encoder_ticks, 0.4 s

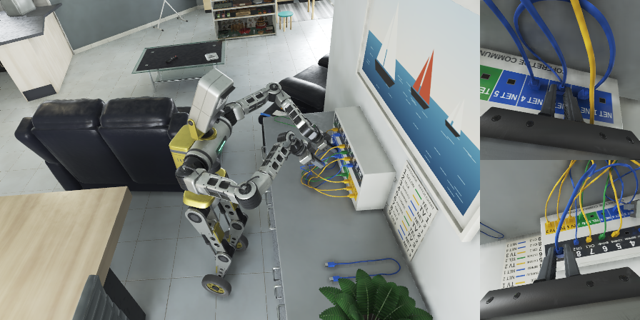R joints 96 16 -79 92 60 -78 57, 556 34 1177, 65 23 -72, -34 94 -1, 15. L joints 103 54 -121 98 45 -55 87, 593 342 1009, 67 25 -70, -35 94 0, 15. Torso joints 473. Base. Camera 639 -967 2114, -31 67 -67, 94 33 -10
3145,2227,1149,3093,2732,1160,2696,15,3217,2659,671,3160,2560,1423,3033,15,473,0,0,2048

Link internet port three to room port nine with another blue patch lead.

3144,2225,1148,3088,2732,1162,2693,0,3211,2652,675,3139,2567,1434,3022,0,473,-1,0,2048
